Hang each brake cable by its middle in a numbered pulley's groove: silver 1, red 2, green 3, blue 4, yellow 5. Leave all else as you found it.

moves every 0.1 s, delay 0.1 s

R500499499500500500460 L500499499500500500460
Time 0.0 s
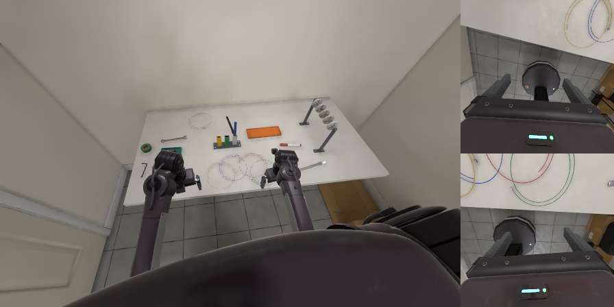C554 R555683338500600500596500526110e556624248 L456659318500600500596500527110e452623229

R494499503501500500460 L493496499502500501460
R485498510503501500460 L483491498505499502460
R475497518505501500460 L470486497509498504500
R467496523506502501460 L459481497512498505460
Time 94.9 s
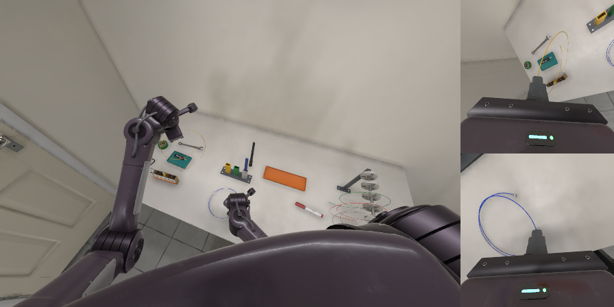C554 R509699310500599515576510436000e559622232 L446619364481585549544552427000e436611261

R513459507510479496500
R516459509508475494500
R518458511506471492500
R520459512503467491500
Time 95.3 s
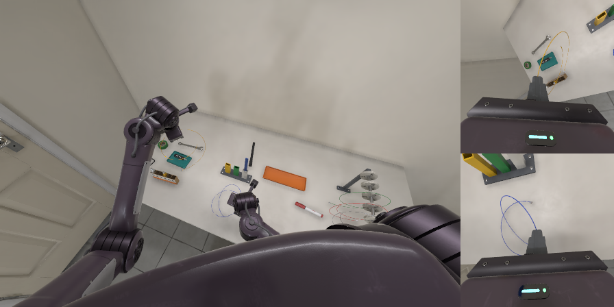C554 R516679313498595531595512470000e583618239 L446619364481585549544552427000e436611261

R522461513501465490500
R522461513501463490500
R522461513501462489500
R523462513500462489500
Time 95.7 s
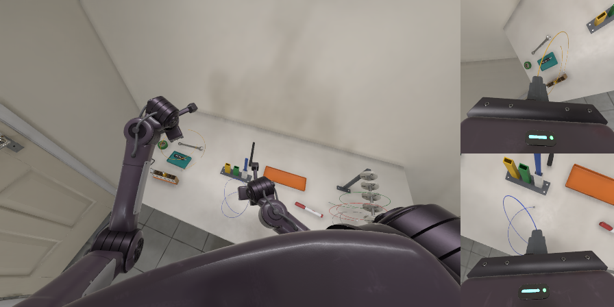C554 R525662320494595531597498524000e583616231 L446619364481585549544552427000e436611261

R524463515500463490500
R528465517501465490500
R531466520502469490500
R536469524501475491500
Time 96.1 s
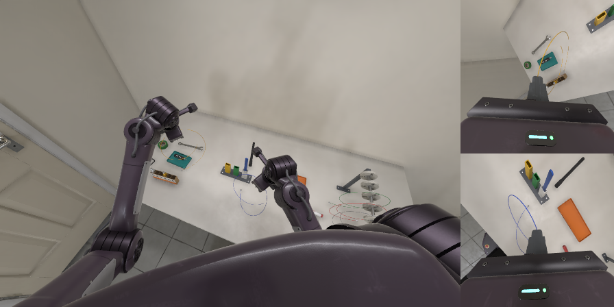C554 R537646327493596529569484571000e560621228 L446619364481585549544552427000e436611261

R541473528501480492500
R546476533502485492500
R551479537502490492500
R555480540502494492500
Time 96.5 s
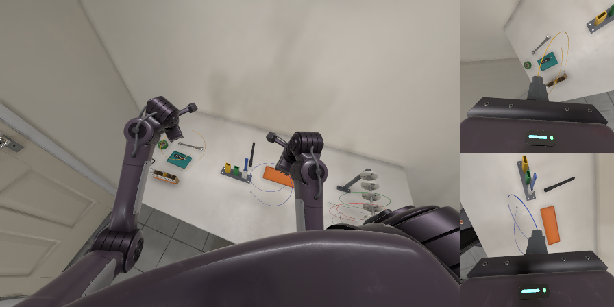C554 R553636338495596528546477586000e550623241 L446619364481585549544552427000e436611261

R558481542502497493500
R560482543503499493500
R560482543503500493500
R560482539503500493500
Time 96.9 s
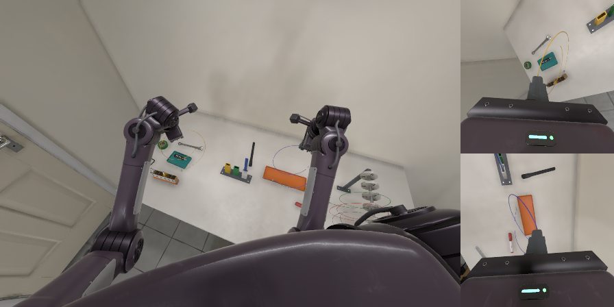C554 R577628356503595530537471588000e553622264 L446619364481585549544552427000e436611260

R562482534503500493500
R563483526503500493500
R564483518502500494500
R566483508502500495500
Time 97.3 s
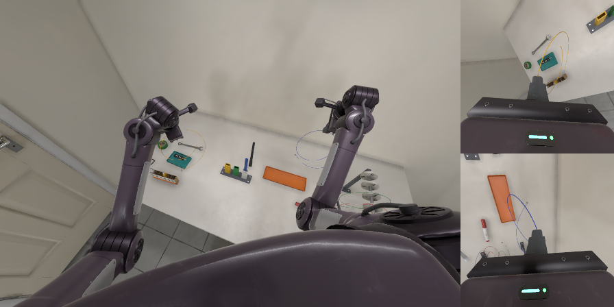C554 R604622370511594533533466588000e564616281 L446619364481585549544552427000e436611260

R568484499502500496500
R569485491502500496500
R571485485
R571486481501501497500
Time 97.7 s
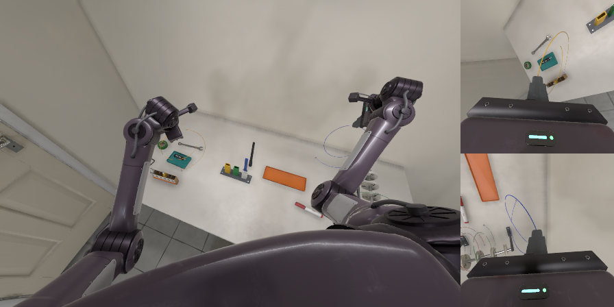C554 R633617371515593534530463588000e575609290 L446619364481585549544552427000e436612260

R571486480501501497500
R567486478501500497500
R560486475502500498500
R549487470
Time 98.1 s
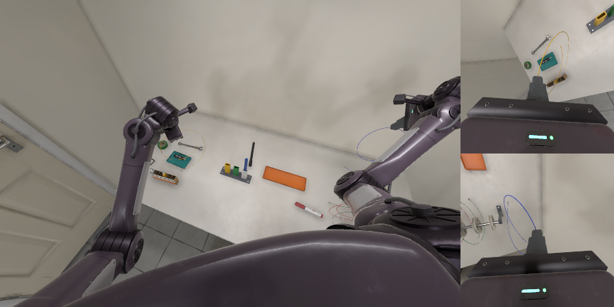C554 R666612362518592535528461588000e593598293 L446619364481585549544552427000e435612260

R536488465
R523489460501501500500
R512491457502501501500
R502493456502501501500
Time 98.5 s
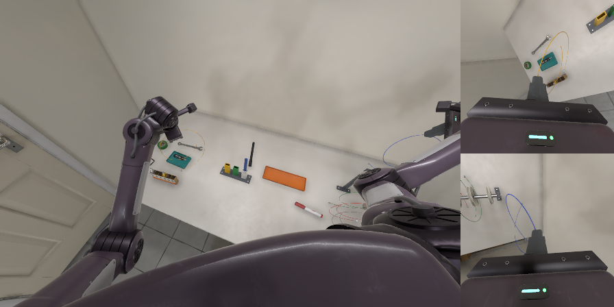C554 R680607347517591537529459586000e597596291 L445619364481585549544552427000e435612260

R495494457501501501500
R493494462501501502500e493508498
R492495468501501502500
R493497476
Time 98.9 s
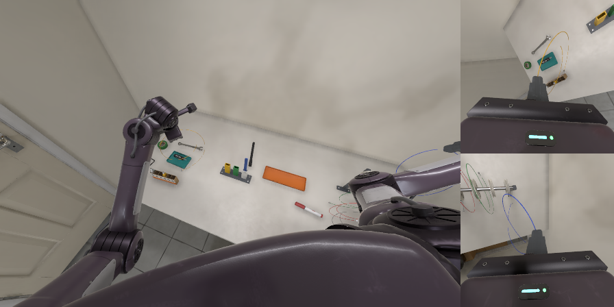C554 R679605330516591539531457585000e594599291 L446619364481585549544552427000e435612260

R495498484500500501500
R497498491
hold
hold
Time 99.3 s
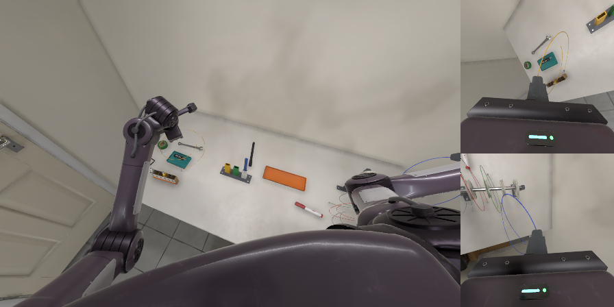C554 R678605324515591540531458585000e593599291 L446619364481585549544552427000e435611260

hold
hold
R499498498
R499497498
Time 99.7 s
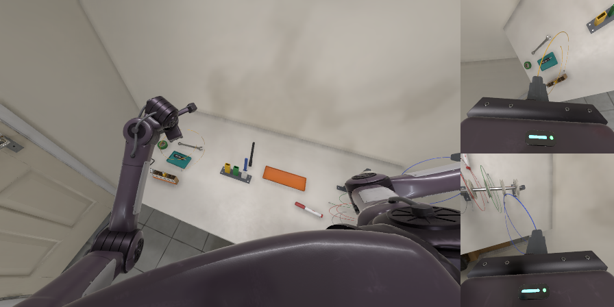C554 R678605324515591539532458585000e593599291 L446618364481585549544552427000e435611260

hold
hold
hold
hold
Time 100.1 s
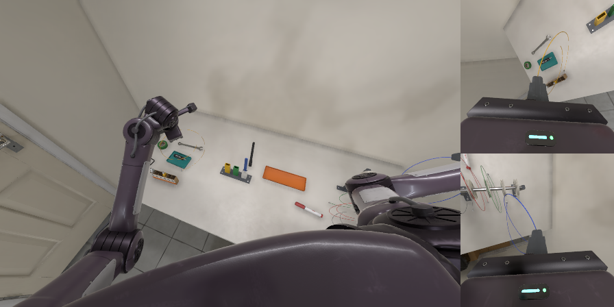C554 R678605324515591539532458585000e593599291 L446618364481585549544552427000e435611260

hold
hold
hold
hold
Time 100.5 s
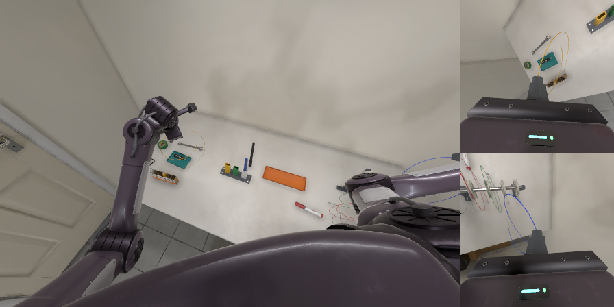C554 R678605324515591539532458585000e593599291 L446619364481585549544552427000e435611260

hold
hold
hold
hold
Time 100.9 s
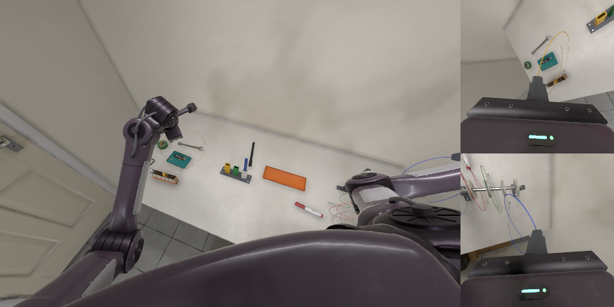C554 R678605324515591539532458585000e593599291 L446619364481585549544552427000e435611260

hold
hold
hold
hold
